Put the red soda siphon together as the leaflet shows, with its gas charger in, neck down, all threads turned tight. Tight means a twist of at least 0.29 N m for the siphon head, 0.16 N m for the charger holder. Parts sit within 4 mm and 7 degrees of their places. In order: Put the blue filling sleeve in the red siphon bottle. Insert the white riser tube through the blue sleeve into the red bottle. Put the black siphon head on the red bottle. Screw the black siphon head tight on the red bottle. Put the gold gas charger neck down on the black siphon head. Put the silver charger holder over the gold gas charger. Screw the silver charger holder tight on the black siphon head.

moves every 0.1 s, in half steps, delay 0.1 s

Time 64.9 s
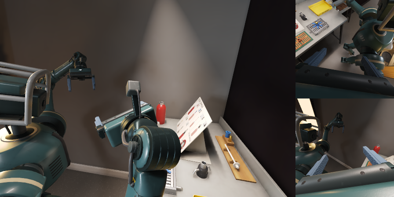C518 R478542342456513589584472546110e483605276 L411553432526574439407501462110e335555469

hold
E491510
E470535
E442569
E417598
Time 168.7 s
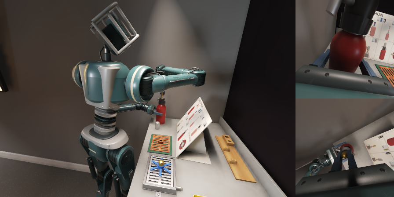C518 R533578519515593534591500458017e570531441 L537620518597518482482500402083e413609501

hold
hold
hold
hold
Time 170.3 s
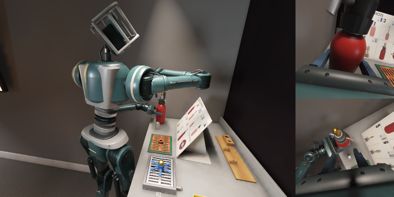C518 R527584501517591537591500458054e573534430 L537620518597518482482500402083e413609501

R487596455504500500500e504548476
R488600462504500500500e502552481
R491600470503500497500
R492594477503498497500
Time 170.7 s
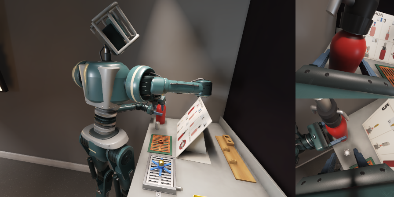C518 R524605491518590540591500458054e574544425 L537620518597518482482500402083e413608501

R494582484
R496560489503500499500
R498536495
R501518498
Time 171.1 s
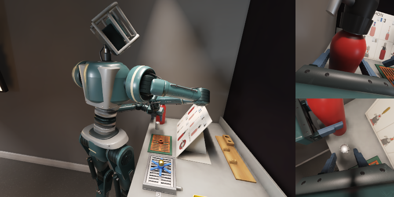C518 R523623487519589542591500459054e573555424 L537620518597518482482500402083e413608501

R501508498
hold
hold
hold
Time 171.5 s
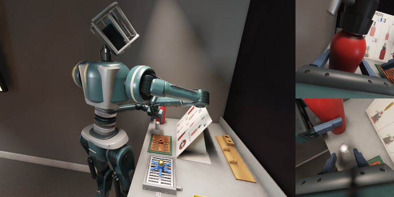C518 R523625487519588542591500459054e572556424 L537620518597518482482500402083e413608501

R501506503
R501512507
R503522512502500501500
R504530517e494510513
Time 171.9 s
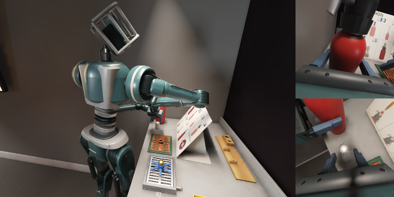C518 R523626487519588542591500459054e572557424 L537620518597518482482500402083e413608501

R505536518e495510517
R507536518
R507530514
R504524511
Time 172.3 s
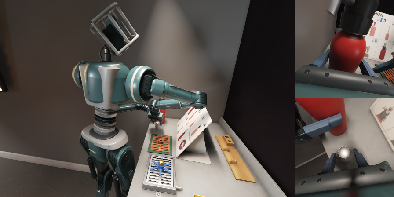C518 R524633491519588543591500458054e571559427 L537620518597518482482500402083e413609501

R503516508
R502508505
hold
hold
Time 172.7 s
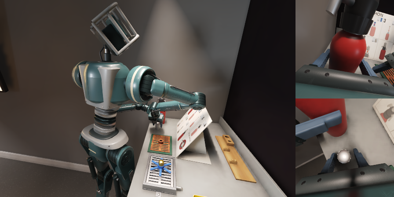C518 R525637493519588543591501459054e570561428 L537620518597518482482500402083e413609501

R500500500500500500473
hold
hold
hold
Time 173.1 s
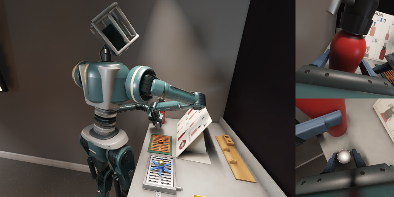C518 R525638493519588543591501459042e570561428 L537620518597518482482500402083e413609501

hold
hold
R500500500500500500492
hold
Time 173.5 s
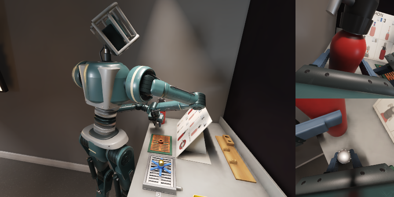C518 R525638493519588543591501459033e570561428 L537620518597518482482500402083e413609501

hold
hold
hold
R500494500
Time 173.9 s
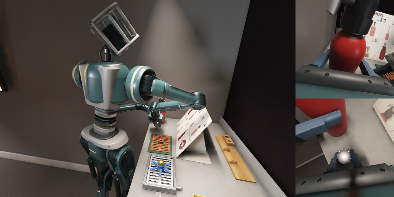C518 R525638493519588543591500459033e570561428 L537620518597518482482500402083e413609501

R501482498
R503462499500498500500
R502444501500494500500
R501426503500490500500e510456491
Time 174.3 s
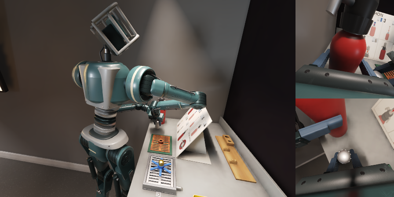C518 R526633493519588543591501459033e571559427 L537620518597518482482500402083e413609501

R500410504500486500500e514442487
R502402505500484500500e512440481
R502400505499482497500e510442482
R503400508499482497500e508444482
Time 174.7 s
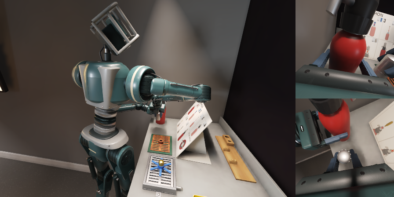C518 R526614494514588545595501468033e574548423 L537620518597518482482500402083e413608501

R502398510500482500500e505444478
R503398512499482502500e501444478
R504400515500482500500
R507402518500482500500
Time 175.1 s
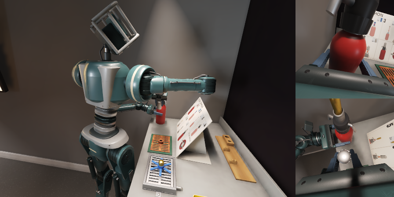C518 R526592496509588546598500482033e575535419 L537620518597518482482500402083e413608501

R509402524500482500500
R515412537500482500500
R517422546500482500500
R520442554500482500500e493476527
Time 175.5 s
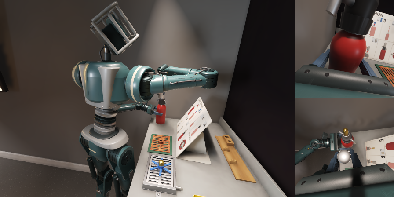C518 R528571501502588547600500496033e575527418 L537620518597518482482500402083e413608501

R521464557500484500500e493482532
R519484547500490500500
R512496533501494498500
R506502516
